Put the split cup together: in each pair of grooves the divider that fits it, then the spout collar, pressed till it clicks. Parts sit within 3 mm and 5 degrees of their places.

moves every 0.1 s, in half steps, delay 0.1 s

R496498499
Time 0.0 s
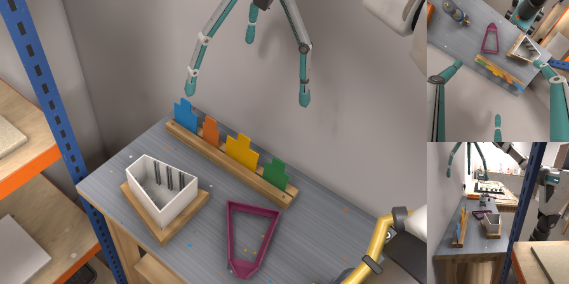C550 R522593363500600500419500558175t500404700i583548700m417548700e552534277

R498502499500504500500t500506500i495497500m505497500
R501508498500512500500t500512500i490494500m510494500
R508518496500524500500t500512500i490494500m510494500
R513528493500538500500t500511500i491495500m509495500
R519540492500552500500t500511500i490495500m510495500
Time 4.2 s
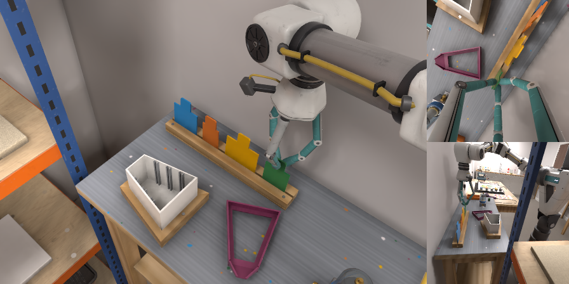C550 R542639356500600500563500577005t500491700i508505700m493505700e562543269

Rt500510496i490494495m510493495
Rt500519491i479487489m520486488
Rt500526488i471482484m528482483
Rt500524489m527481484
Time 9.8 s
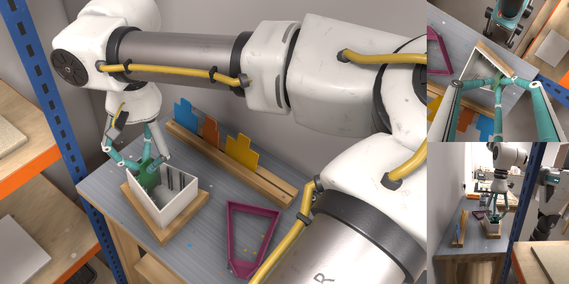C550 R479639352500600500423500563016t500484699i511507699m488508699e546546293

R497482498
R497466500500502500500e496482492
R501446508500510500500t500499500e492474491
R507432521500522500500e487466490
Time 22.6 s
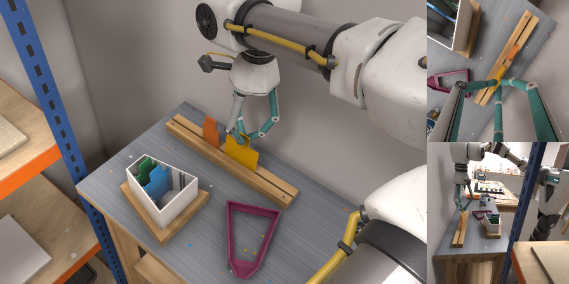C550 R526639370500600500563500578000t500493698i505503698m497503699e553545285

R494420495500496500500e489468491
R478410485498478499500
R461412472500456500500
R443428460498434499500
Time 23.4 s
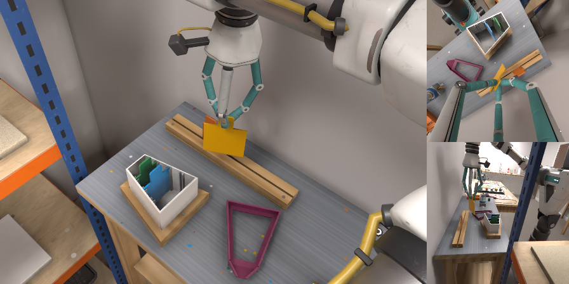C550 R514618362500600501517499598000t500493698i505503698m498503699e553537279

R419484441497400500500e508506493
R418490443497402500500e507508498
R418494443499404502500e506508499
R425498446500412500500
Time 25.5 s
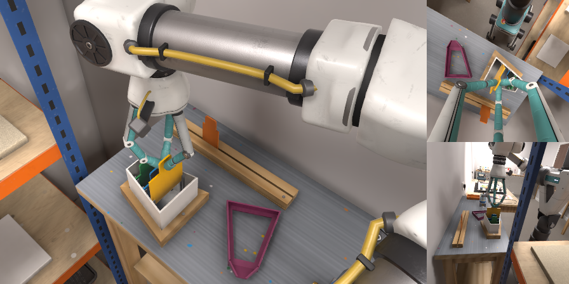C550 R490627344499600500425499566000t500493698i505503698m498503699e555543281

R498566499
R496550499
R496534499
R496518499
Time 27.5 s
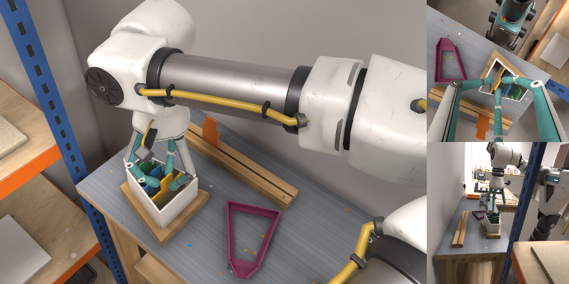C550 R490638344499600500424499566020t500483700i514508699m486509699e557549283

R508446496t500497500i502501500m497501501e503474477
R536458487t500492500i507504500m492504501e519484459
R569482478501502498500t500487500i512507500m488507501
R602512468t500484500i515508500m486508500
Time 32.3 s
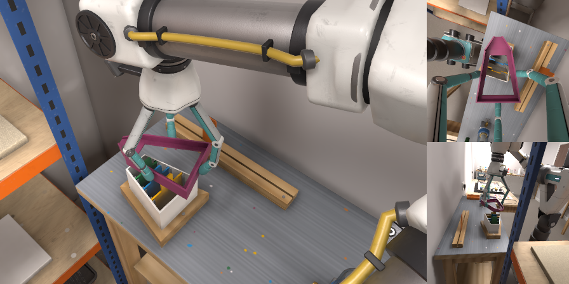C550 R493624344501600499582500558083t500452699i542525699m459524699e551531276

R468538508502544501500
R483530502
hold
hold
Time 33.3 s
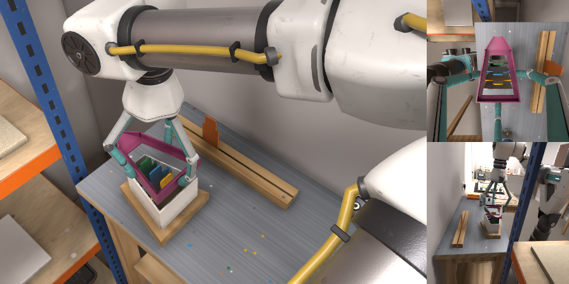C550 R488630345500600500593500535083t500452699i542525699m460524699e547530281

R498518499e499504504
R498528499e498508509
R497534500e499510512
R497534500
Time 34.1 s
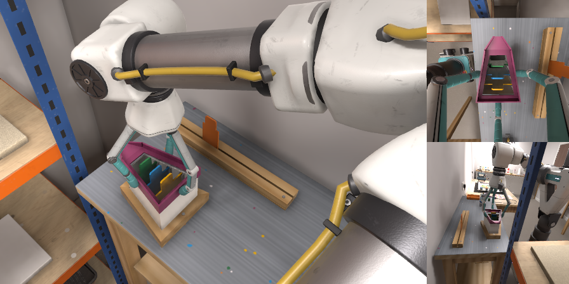C550 R488638345500600500594499535083t500452699i543524699m460524699e547532283

R498514499
hold
hold
hold
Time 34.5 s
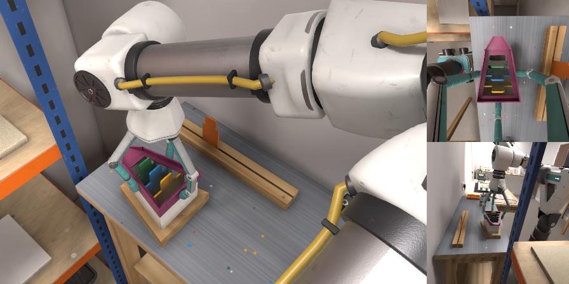C550 R488640345500600500594499535083t500452699i543524699m460524699e547533284

R496506499t500536492i454469484m544473486
R496512499t500538492i453468484m545472486
R496518499i452468484
R497522500m546472485
R497526500i453468484
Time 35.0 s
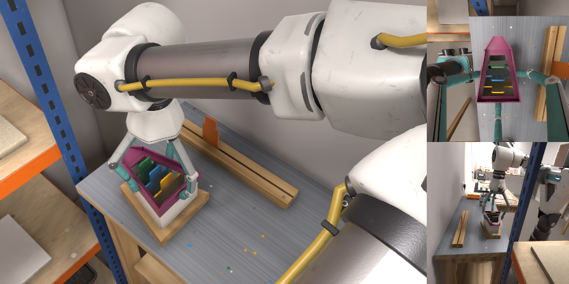C550 R488641345500600501594499535083t500452699i542524699m460524699e547533284

R497528500t500538491i451472484
R497530500i451472485
R497526500
R497510500
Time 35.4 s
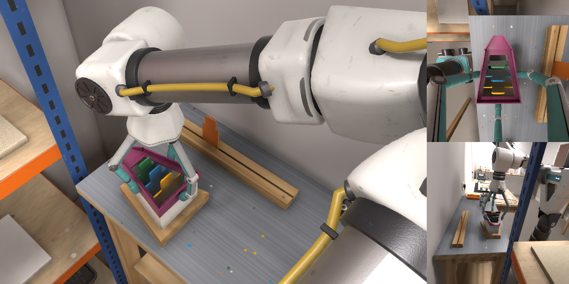C550 R488642345500600501594499535082t500453698i540528699m461524698e547535285

R497498500
R497488500
R497480500
R496480502500502500500
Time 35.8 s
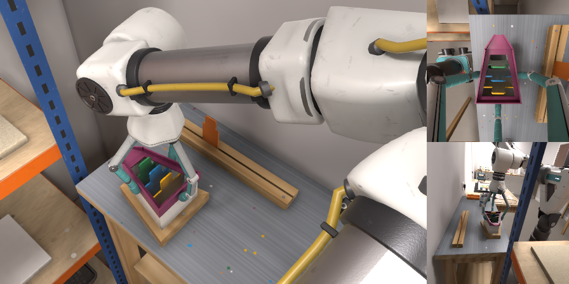C550 R488642345500600500594499535081t500453698i540528699m461523699e547534285

hold
R496490499
hold
hold
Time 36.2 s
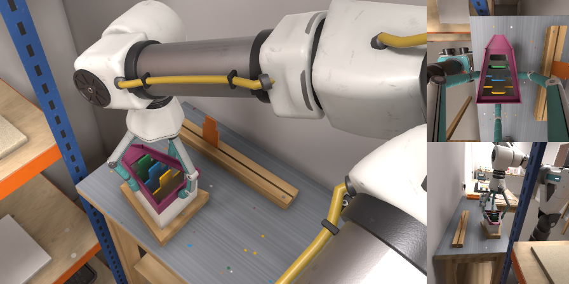C550 R488640345501600500594499535081t500453698i540528699m461523699e547534285

R497504500
R497512500t500528495i464475490m534480491
R497512500t500510499i488491498m512493498
R497508500t500499500i501500500m499500500
Rt500499500i501501500m499500500
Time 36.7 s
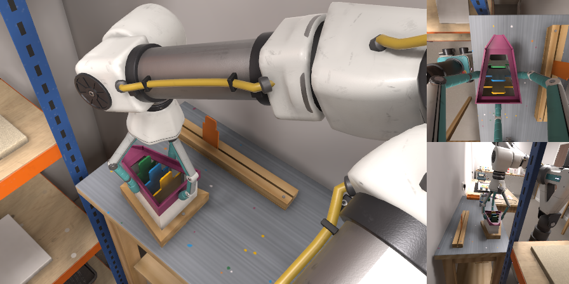C550 R488642345501600500594500535082t500452698i541529699m461524699e547534285

Rt500499500i501501500m499500500
Rt500499500i501501500m499500500
Rt500495500i505502500m495503500
Rt500488501i510503500m488506500
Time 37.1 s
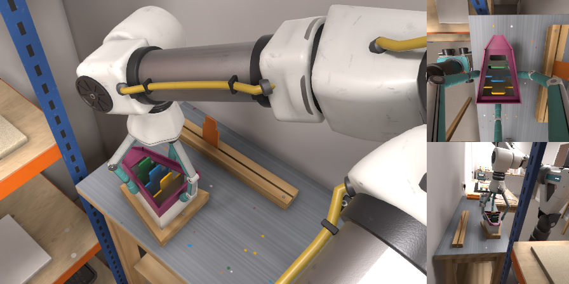C550 R488642345500600500594500535088t500450698i542530699m458525699e547534285

Rt500490501i508501500m490505500
Rt500496501i504499500m495502500
hold
Rm500500501
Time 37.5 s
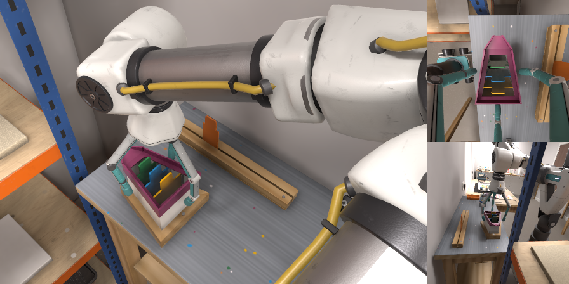C550 R488642345500600500594500534108t500440699i552531699m448530699e547535285

R497496500
R497484500i500499500
R497468500e497484488
R497440500
R497414498
R497394498
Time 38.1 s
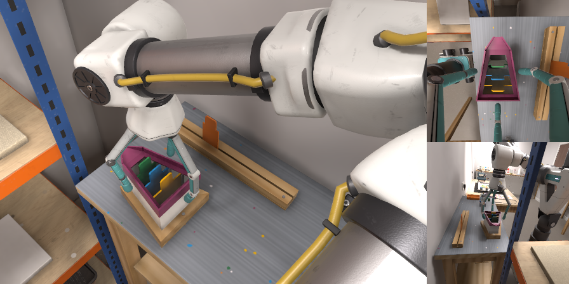C550 R488638345500600500594500534108t500440699i552530699m448530700e547532283

R496386499
R496398499
R496420499e492472478
R498450499
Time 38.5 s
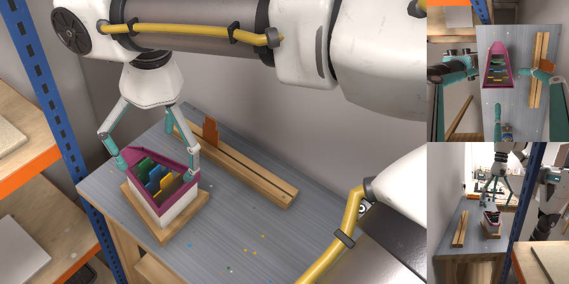C550 R488623345500600501594499534108t500440699i552530699m448530700e546526278

hold
R497488500
hold
hold
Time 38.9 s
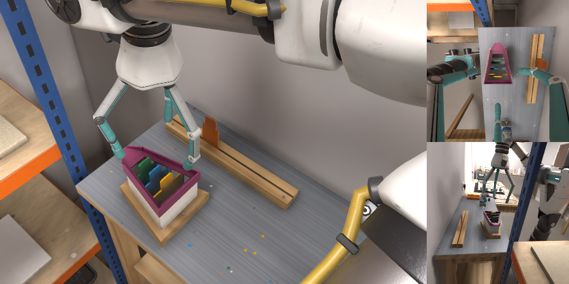C550 R488615345500600500594500534108t500440699i552530699m448530700e545524276

hold
hold
hold
hold
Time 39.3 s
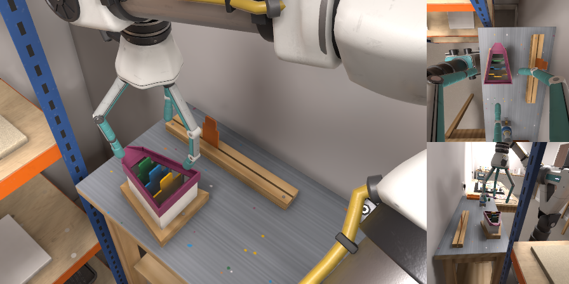C550 R488615345500600500594500534108t500440699i552530699m448530700e545524276

hold
hold
hold
hold
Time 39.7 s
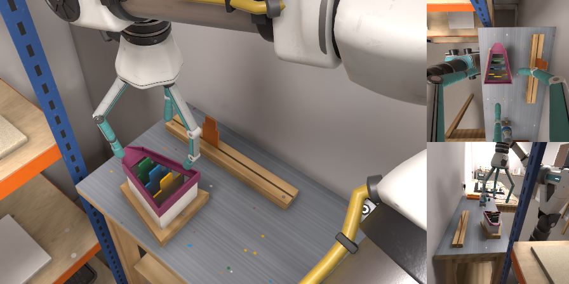C550 R488615345500600500594500534108t500440699i552530699m448530700e545524276

done
